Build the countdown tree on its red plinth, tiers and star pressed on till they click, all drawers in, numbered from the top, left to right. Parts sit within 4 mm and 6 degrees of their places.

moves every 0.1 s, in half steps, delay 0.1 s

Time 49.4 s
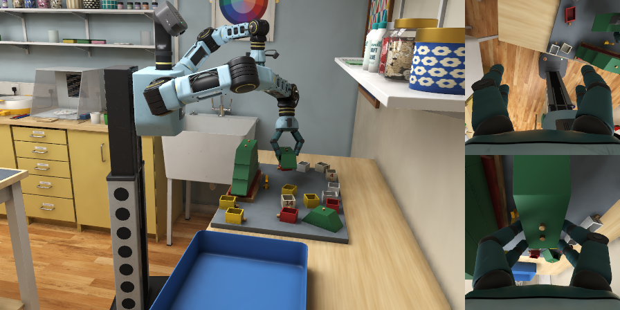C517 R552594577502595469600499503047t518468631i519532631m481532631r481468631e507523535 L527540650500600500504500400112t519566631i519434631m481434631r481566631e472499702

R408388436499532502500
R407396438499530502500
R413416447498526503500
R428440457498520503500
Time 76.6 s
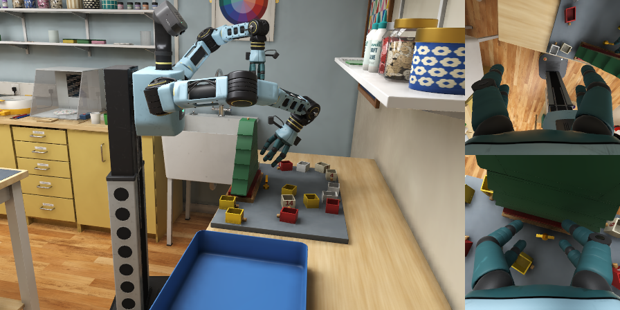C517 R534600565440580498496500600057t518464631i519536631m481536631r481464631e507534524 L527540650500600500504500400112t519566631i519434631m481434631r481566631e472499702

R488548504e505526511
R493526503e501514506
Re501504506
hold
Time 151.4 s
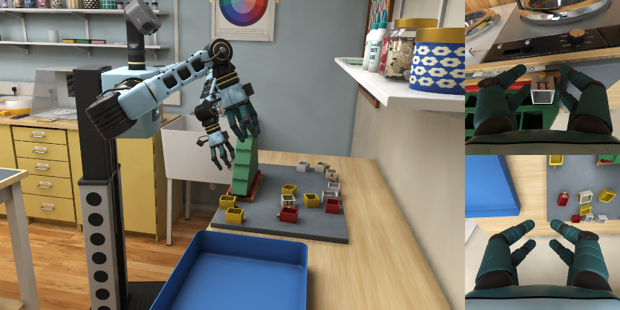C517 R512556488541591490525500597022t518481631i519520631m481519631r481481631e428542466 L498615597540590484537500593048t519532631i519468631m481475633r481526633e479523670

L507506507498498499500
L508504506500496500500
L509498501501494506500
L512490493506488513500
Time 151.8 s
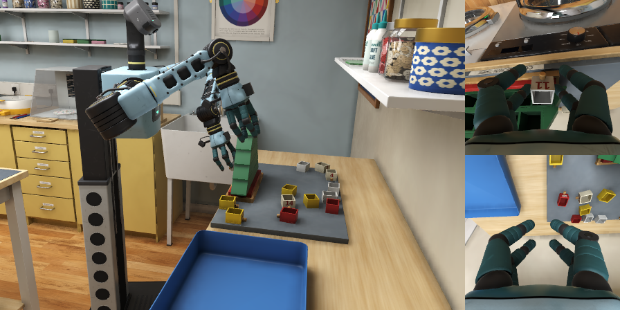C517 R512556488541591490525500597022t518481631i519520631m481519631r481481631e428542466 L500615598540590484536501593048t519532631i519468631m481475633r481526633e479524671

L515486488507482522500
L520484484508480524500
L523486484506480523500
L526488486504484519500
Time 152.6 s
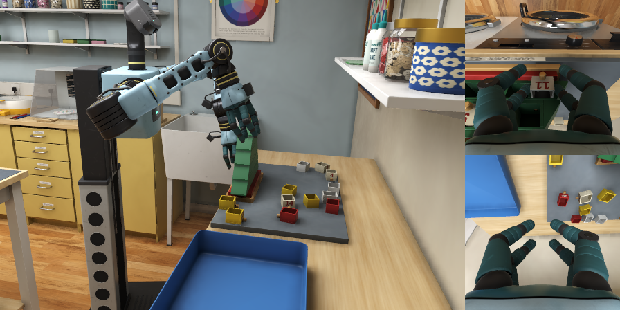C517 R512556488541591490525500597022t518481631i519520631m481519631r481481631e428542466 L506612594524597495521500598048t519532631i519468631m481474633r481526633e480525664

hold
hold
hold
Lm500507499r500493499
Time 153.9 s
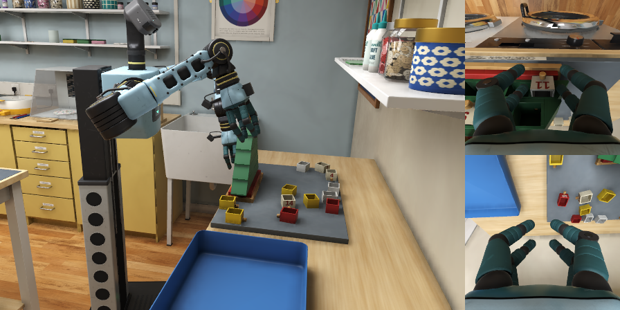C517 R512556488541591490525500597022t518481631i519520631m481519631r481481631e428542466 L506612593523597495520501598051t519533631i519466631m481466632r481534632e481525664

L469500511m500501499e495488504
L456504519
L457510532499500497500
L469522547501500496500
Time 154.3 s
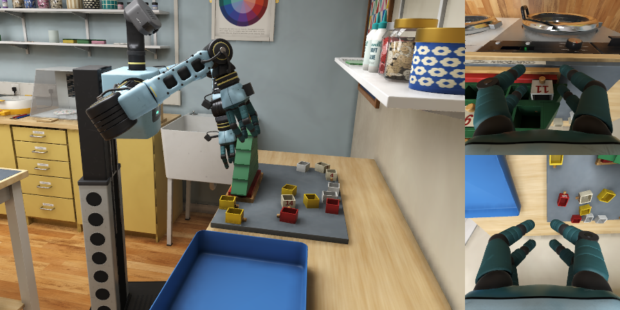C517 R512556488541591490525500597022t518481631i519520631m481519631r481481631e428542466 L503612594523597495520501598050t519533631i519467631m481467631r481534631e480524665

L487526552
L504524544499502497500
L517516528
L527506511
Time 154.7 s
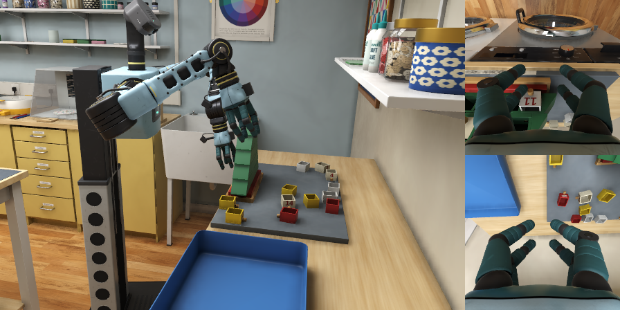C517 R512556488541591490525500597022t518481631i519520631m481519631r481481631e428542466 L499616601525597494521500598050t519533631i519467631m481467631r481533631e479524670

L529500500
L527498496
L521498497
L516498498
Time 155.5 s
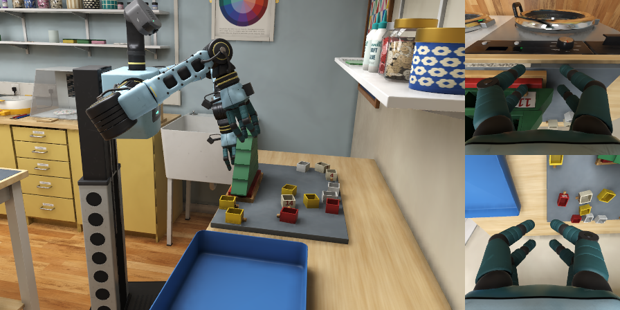C517 R512556488541591490525500597022t518481631i519520631m481519631r481481631e428542466 L506617602525597494521500598050t519533631i519467631m481467631r481533631e479526671

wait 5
L500500500
hold
hold
hold
L491498503
L478498507e497490501
L453498512
L428500517
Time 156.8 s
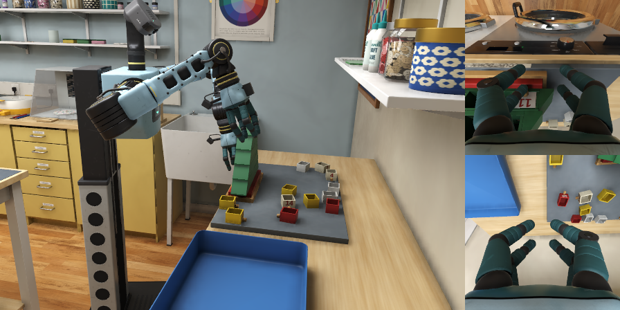C517 R512556488541591490525500597022t518481631i519520631m481519631r481481631e428542466 L506617602526597494521500598050t519533631i519467631m481467631r481533631e479525671

L408500523
L400500524
L412498520
L432500515e496490502
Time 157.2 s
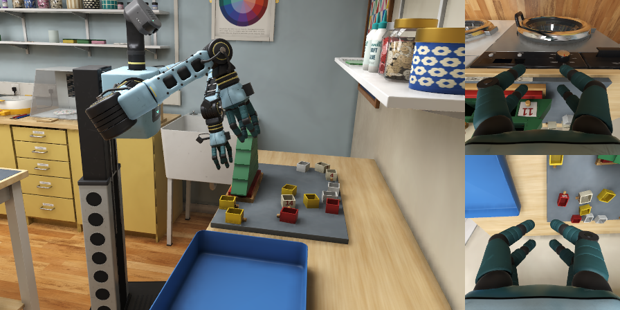C517 R512556488541591490525500597022t518481631i519520631m481519631r481481631e428542466 L493617605526596494521501598050t519533631i519467631m481467631r481533631e478523673

L458500508
hold
hold
hold
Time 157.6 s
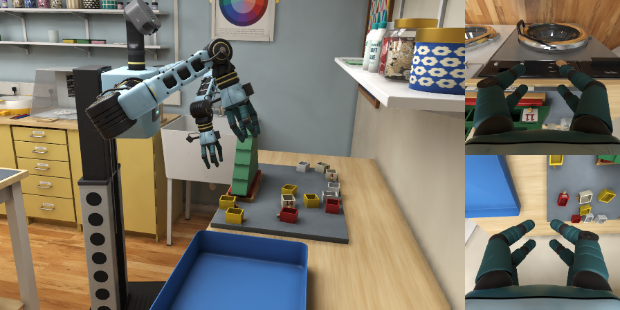C517 R512556488541591490525500597022t518481631i519520631m481519631r481481631e428542466 L485617606526596494521500598050t519533631i519467631m481467631r481533631e477522673

hold
hold
B500502496
B499505489
B499509480
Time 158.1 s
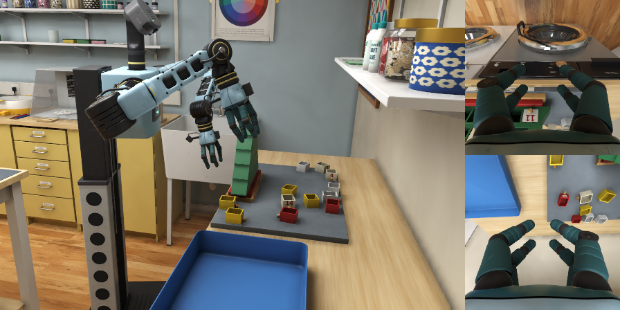C517 R511557487540591489526500597022t518481631i519520631m481519631r481481631e428542466 L485617606525597494522500598050t519533631i519467631m481467631r481533631e477522673

L497498505 B498512472
B498516464
B498520457
B498523449
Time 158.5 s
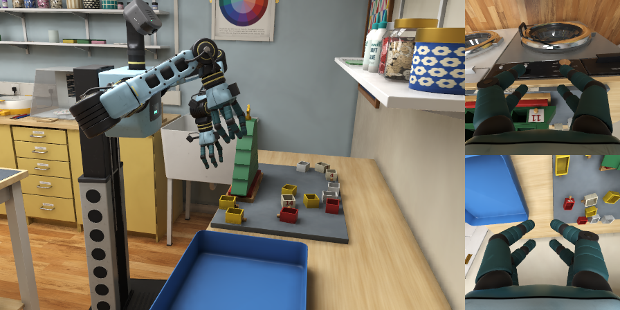C517 R501556484539591486534500594022t518481631i519520631m481519631r481481631e417542469 L484617605525597492530500595050t519533631i519467631m481467631r481533631e482522672

B498525442
B497528436
B497531431
B497533426
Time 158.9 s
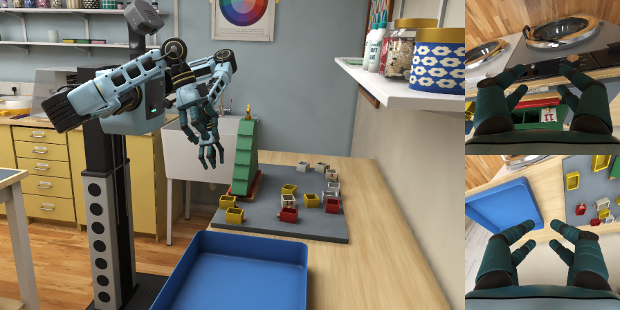C517 R480557479536591479549500587022t518481631i519520631m481519631r481481631e396542478 L484617601523597488546500589050t519533631i519467631m481467631r481533631e493522669

B497535421
B497537417
B497538415
B498539413
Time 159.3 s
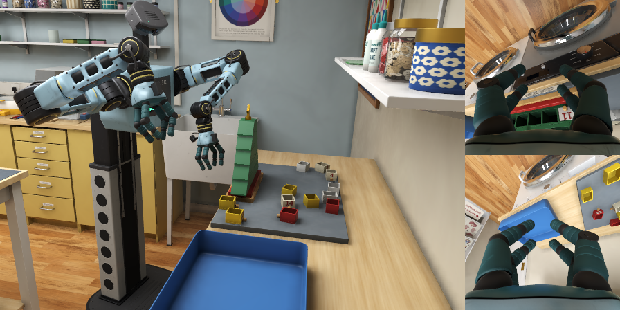C517 R451556479531591472568500574022t518481631i519520631m481519631r481481631e370542496 L482617597520597483565500576050t519533631i519467631m481467631r481533631e506522661

B498539412
B497540412
B497539413
B497538414
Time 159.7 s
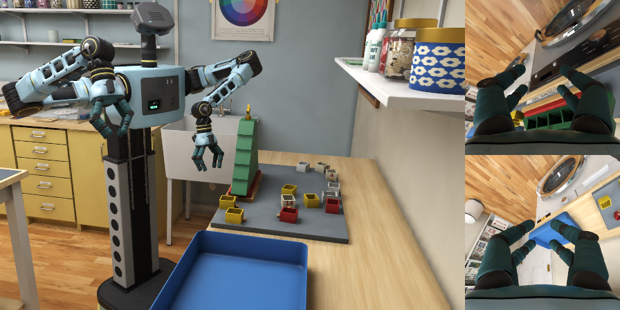C517 R420557486523591465584500554022t518481631i519520631m481519631r481481631e346542523 L480617592515597479582500558050t519533631i519467631m481467631r481533631e518522648

B497537416
B497536419
B498535422
B498533427
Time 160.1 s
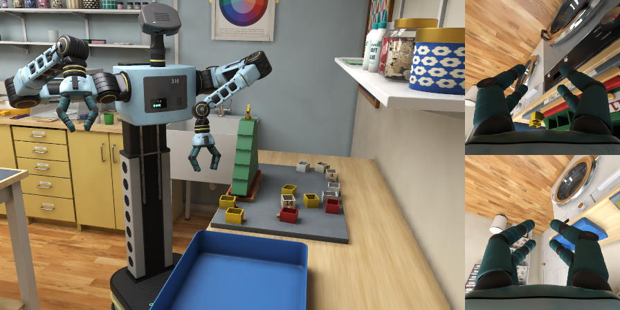C517 R393556500514591460594500533022t518481631i519520631m481519631r481481631e329542554 L476617589509597476593500537050t519533631i519467631m481467631r481533631e527522634

B497530432
B497527439
B497525445
B498522452
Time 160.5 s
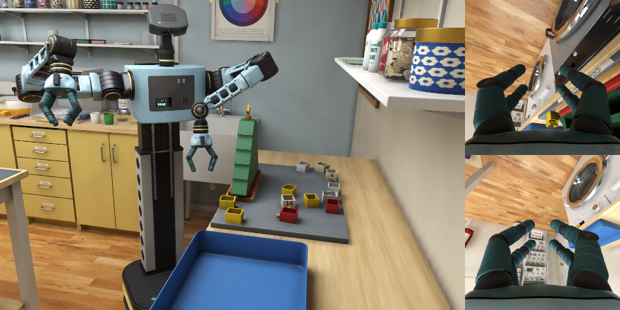C517 R374556515506591459599500515022t518481631i519520631m481519631r481481631e322542581 L473617587504597474598500518050t519533631i519467631m481467631r481533631e531522621

B498518459
B499514466
B499511474
B499508483
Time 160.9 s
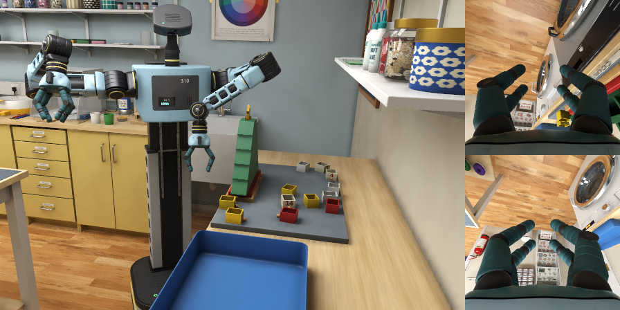C517 R365556526501591458600500503022t518481631i519520631m481519631r481481631e320542599 L471617586501597474600500507050t519533631i519467631m481467631r481533631e533522612

B499504492
hold
hold
hold
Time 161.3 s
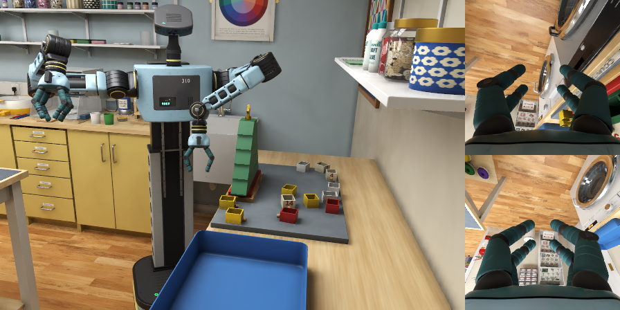C517 R363556528500591458600500501022t518481631i519520631m481519631r481481631e320542604 L470617586501597474600500505050t519533631i519467631m481467631r481533631e533522610

hold
hold
L503488492t500499500i500501500m500501500r500499500
L506476477502502501500t500496499i500506499m500505499r500494499
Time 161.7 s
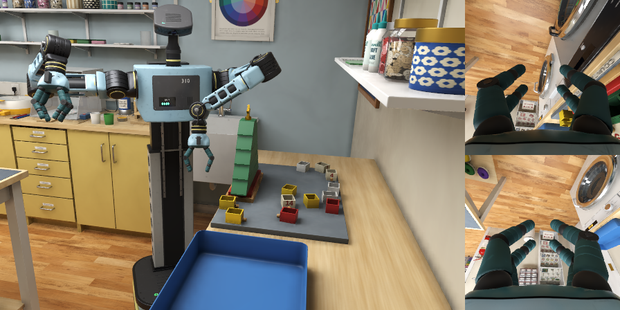C517 R363556528500591458600500501022t518481631i519520631m481519631r481481631e320542603 L470617585501597474600500505050t519533631i519467631m481467631r481533631e533522610

L508452452503504499500t500499500i500501500m500501500r500499500
L512432428504508501500
L517414406504510501500i500498500
L523404390504510501500r500501500
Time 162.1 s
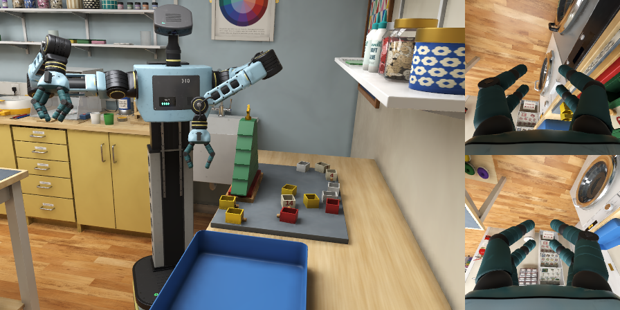C517 R363556528500591458600500501022t518481631i519520631m481519631r481481631e320542603 L472609577500597476600500502047t519532631i519469631m481469631r481531631e534519612

L531402379506512499500
L538406374506512499500e492494497
L553418374506514499500e489504491
L567430374504514501500e488512485
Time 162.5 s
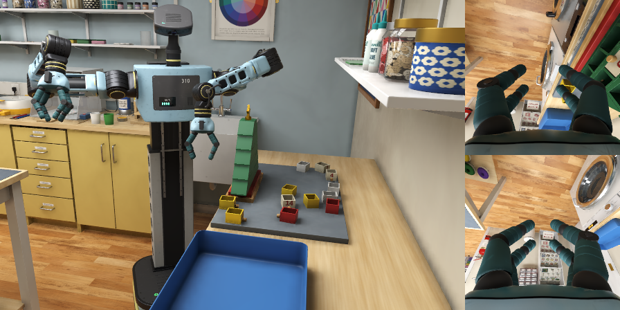C517 R363556528500591458600500501022t518481631i519520631m481519631r481481631e320542603 L476594558499598479600500496048t519532631i519468631m481468631r481532631e535517614

L587444380504516501500e492522483
L603458389503516499500e494526484
L622472404501518498500e501530488
L635484420498520499500e507534490
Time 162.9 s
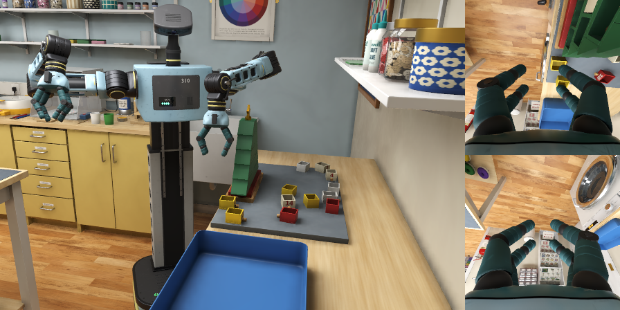C517 R363556528500591458600500501022t518481631i519520631m481519631r481481631e320542603 L490585538497599483599501487048t519532631i519468631m481468631r481532631e534520611

L647498442498522499500e519536501
L655510466497522498500e531532511
L658524497497522498500e547530527
L656536522497522498500e560532543
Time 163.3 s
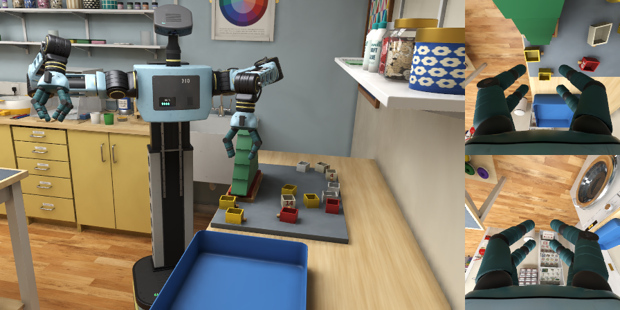C517 R363556528501591458600500501022t518481631i519520631m481519631r481481631e320542604 L512584529495598484597501475048t519532631i519468631m481468631r481532631e536525611

L647548550496522499500e573530561
L636556569496522499500e577528576
L625564586496520499500
L615568598496518499500
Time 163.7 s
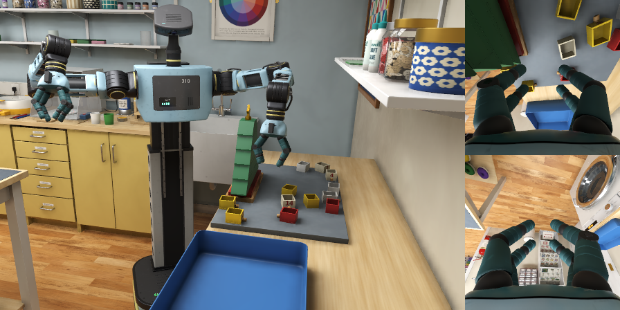C517 R363556528501591458600500501022t518481631i519520631m481519631r481481631e320543604 L536592536492598482593500463048t519532631i519468631m481468631r481532631e547530620

L603572605497516501500
L591574602496516502500
L573570589498512503500
L554566570499510502500
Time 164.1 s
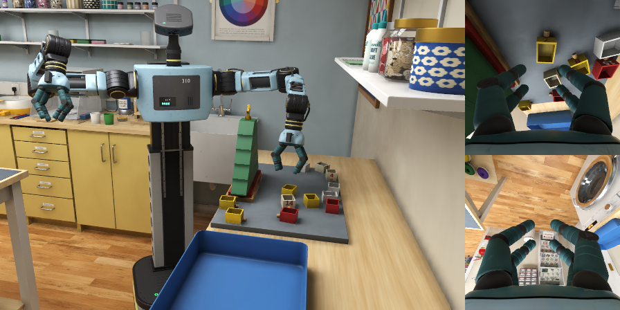C517 R363556528501591458600500501022t518481631i519520631m481519631r481481631e320542604 L552603551490598480589500455048t519532631i519468631m481468631r481532631e559535636

L535552545
L517538526500504500500
L507520512
L501510506
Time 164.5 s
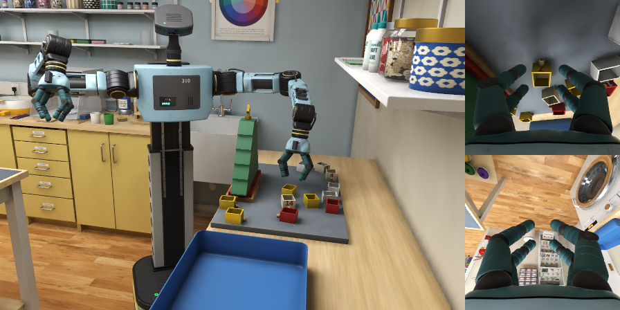C517 R363556528500591458600500501022t518481631i519520631m481519631r481481631e320542603 L558612558489597480587500452048t519532631i519468631m481468631r481532631e562540644

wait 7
L499498502
hold
hold
L498506503e498492496
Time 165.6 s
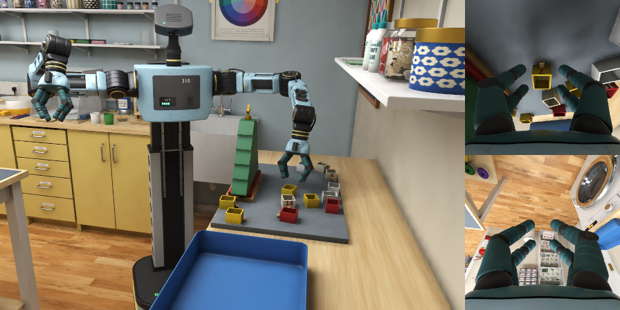C517 R363556528500591458600500501022t518481631i519520631m481519631r481481631e320542603 L558613559489597480587500451048t519532631i519468631m481468631r481532631e562540644

L497516505e498498492
L498532506500498500500
L498542506
L499544504
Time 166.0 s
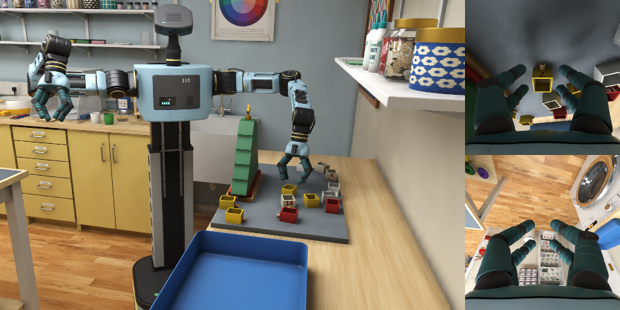C517 R363556528500591458600500501022t518481631i519520631m481519631r481481631e320542604 L558616559489597480588500452048t519532631i519468631m481468631r481532631e562540644

L499534504
L498522503
hold
hold
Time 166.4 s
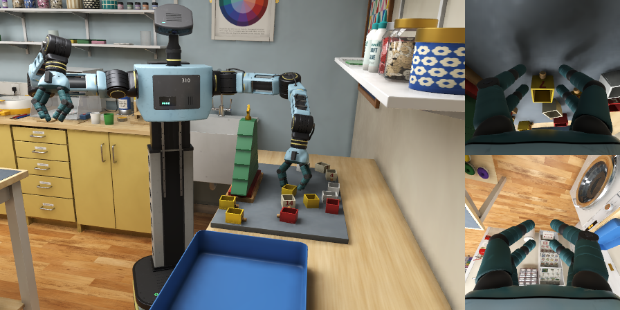C517 R363556528500591458600500501022t518481631i519520631m481519631r481481631e320542604 L558621559489597480588500452048t519532631i519468631m481468631r481532631e562542643

L501500503
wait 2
Lm500512500r500488500
hold
Lr500489500
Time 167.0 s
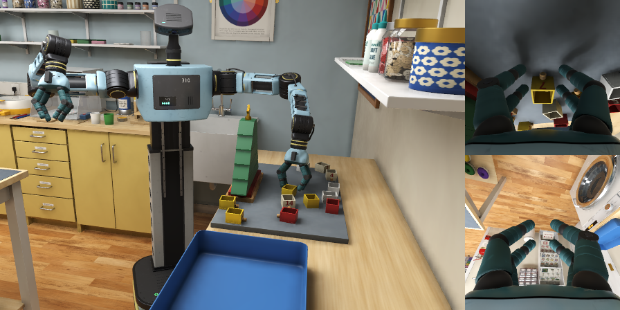C517 R363556528500591458600500501022t518481631i519520631m481519631r481481631e320542604 L558621559489597480588500452048t519532631i519468631m481470631r481531631e562542643

Lm500510500r500490500
Lm500514498r500486498
hold
hold
Lr500486497
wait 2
L499492502
L499480502
L498460499
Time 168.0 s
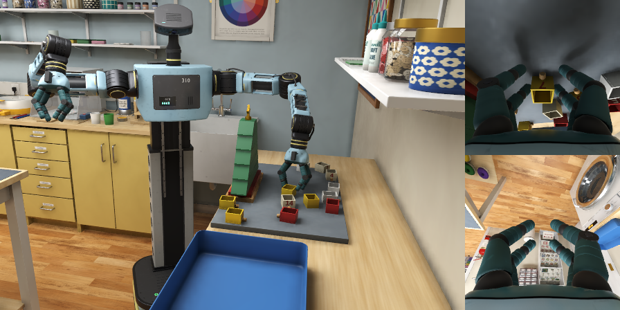C517 R363556528500591458600500501022t518481631i519520631m481519631r481481631e320542604 L558621559489597480588500452048t519532631i519468631m481475633r481526633e562542643

L494440494501498498500
L483424482501492498500
L468416464501484498500e487464472
L449414439503474499500
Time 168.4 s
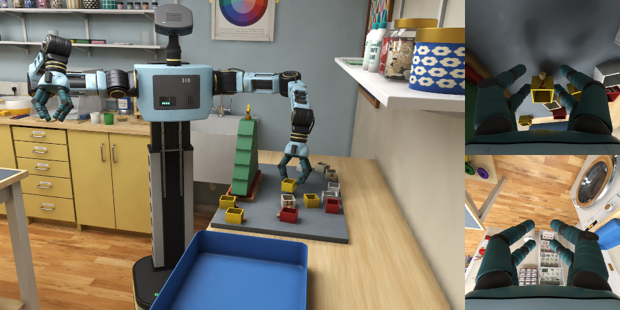C517 R363556528500591458600500501022t518481631i519520631m481519631r481481631e320542604 L557613558490598480588500453048t519532631i519468631m481474633r481526633e562540643

L432414421503466499500
L418416407503460499500
L407418404503456499500
L400422409503454499500e427460403
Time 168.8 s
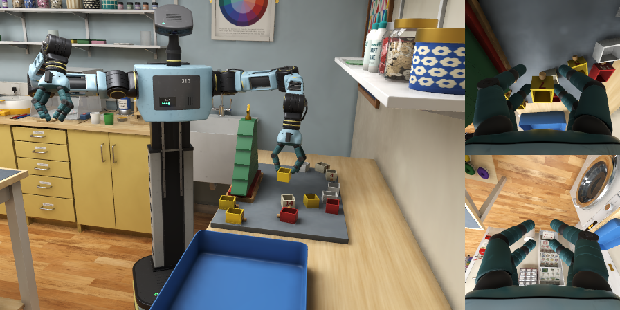C517 R363556528500591458600500501022t518481631i519520631m481519631r481481631e320542603 L548600547493598480595500469048t519532631i519468631m481474633r481526633e557534633

L392424416501452498500e420460408
L381430433498450499500e420458422
L371438448497450501500e422464433
L362448473496448499500e430462451
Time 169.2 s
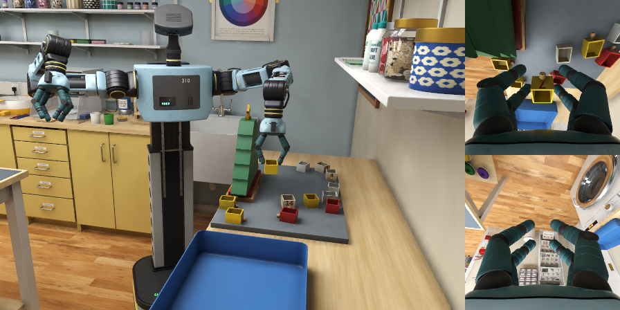C517 R363556528500591458600500501022t518481631i519520631m481519631r481481631e320542604 L531588533499598481600500494048t519532631i519468631m481474633r481526633e545527618

L356458495493446500500e438460463
L356472524491442499500e448456480
L361486549489442498500e456456490
L375502575489442498500e465454498
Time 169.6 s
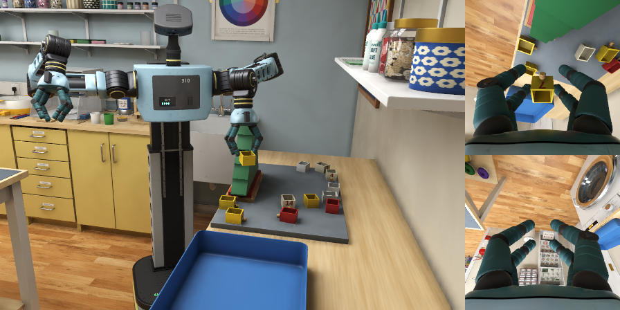C517 R363556528500591458600500501022t518481631i519520631m481519631r481481631e320542604 L509580529506598479597499524048t519532631i519468631m481474633r481526633e535520612

L390514597491442496500
L412528617489442495500
L432540630490444493500
L460550639490446493500e489466517
